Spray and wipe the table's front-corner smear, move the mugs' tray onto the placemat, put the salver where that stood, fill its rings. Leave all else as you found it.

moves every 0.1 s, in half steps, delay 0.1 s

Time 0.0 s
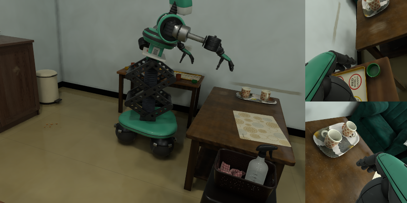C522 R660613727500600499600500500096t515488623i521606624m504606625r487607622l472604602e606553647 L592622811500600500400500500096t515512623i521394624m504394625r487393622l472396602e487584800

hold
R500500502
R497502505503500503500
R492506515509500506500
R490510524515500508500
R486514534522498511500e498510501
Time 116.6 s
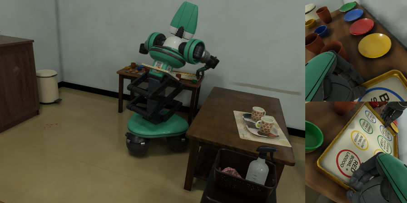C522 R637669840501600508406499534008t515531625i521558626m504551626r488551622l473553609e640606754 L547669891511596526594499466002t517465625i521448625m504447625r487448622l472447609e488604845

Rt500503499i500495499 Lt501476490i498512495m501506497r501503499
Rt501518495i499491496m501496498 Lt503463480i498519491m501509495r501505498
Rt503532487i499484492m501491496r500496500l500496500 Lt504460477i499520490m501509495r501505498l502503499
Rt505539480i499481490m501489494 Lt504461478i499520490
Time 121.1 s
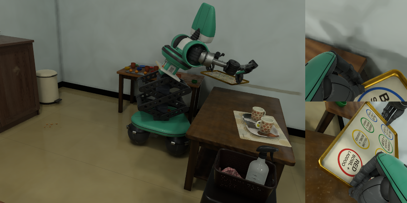C522 R709649750506600503451500587000t514537623i518549624m504549625r487550621l473549609e657598676 L673648848524596514549500413000t517461624i521450625m505449624r488449621l472450609e597598854

B515502426
B514502430
B513501435
B512501440
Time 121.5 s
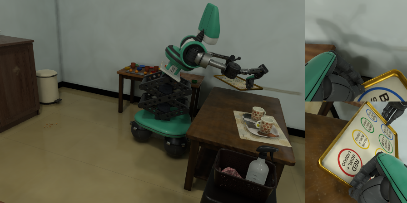C522 R716649713507600502472500596000t514537623i518549624m505549625r487550621l473549609e649598653 L704648816526596508528500404000t517461624i521450625m505449624r488449621l472450609e631598839

B511501446
B509502453
B508502460
B506501468
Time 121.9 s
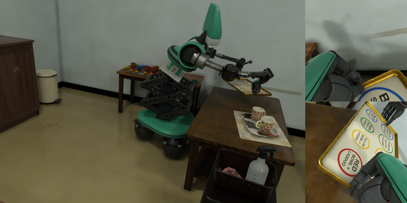C522 R716649685507600501488500599000t514537623i518549624m505549625r487550621l473549609e640598637 L721648789527596504511501401000t517461624i521450625m505449624r488449621l472450609e653598824

B505500476
Rt506535481m501486491 B503500485
B502500493
hold
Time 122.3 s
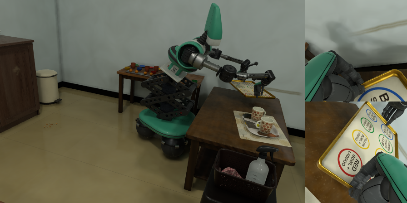C522 R714649672507600501496500600000t514537623i518549624m504549625r487550621l473549609e635598630 L728648776528596501503501400000t517461624i521450625m505449624r488449621l472450609e663598816

Rm502487492
hold
hold
R500502510500508500500m502488493 L521502507500504500500
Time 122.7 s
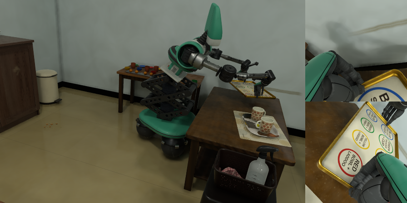C522 R714649672507600500496500600000t514537623i518549624m503549625r487549621l473549609e635598630 L728648775528596501503500400000t517461624i521450625m505449624r488449621l472450609e663598815

R501508523500514500500 L545508517500510500500
R504516534499520498500 L569514522500516500500
R506518543499524498500m500484489r502493496 L586518526500520500500
R505520548500526500500 L592518528500522500500
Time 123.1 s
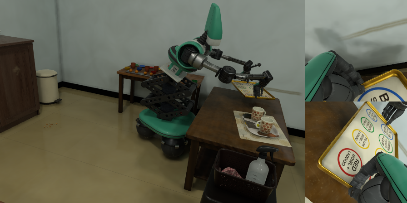C522 R715652677507600499507501600000t514537623i518549624m506549625r487550621l473549609e634600630 L740652779527596498493500400000t517461624i521450625m505449624r488449621l472450609e664598814

R507522551500526500500 L593518526500524498500
R509520551500526498500m501486491 L591518523500524498500
R506522553500526498500 L589518523500524498500e524504467
R504526552500526500500 L586520518500522498500t504463480i498519490m500507497l503504498e526504461
